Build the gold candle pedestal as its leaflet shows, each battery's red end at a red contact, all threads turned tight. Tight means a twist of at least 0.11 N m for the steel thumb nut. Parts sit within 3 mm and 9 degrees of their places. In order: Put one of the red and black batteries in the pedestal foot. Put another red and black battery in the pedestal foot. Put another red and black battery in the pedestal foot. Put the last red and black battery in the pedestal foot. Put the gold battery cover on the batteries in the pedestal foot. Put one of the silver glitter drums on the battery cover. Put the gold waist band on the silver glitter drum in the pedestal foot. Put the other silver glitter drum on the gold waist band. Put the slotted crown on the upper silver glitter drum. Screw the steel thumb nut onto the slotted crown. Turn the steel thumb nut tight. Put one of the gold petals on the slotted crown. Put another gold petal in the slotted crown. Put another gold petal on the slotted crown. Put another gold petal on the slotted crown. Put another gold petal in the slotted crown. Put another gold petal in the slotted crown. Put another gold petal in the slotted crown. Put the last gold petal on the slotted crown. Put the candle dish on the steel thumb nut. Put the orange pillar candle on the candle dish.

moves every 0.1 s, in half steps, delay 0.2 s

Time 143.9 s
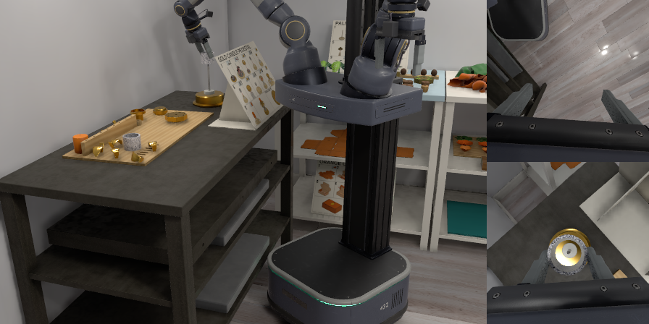C521 R460594818534591523555500417057e491500762 L594567578500600500554500416110e627482644

R502562501
R502564501
R502566499
R502568499
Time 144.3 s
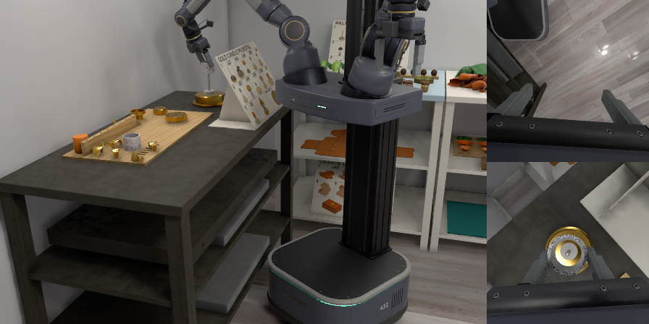C521 R460606818535591523555500417057e487504762 L594567578500600500554500416110e627482644

R502568499
R501562502
R501550502
R502536499
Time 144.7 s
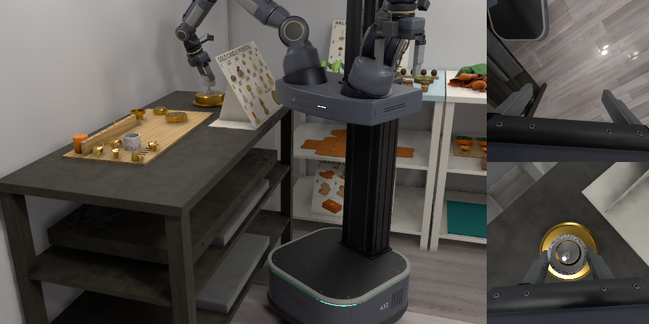C521 R460622818535591523555500417057e479514764 L594567578500600500554500416110e627482644

R502522499
R502514499
hold
hold
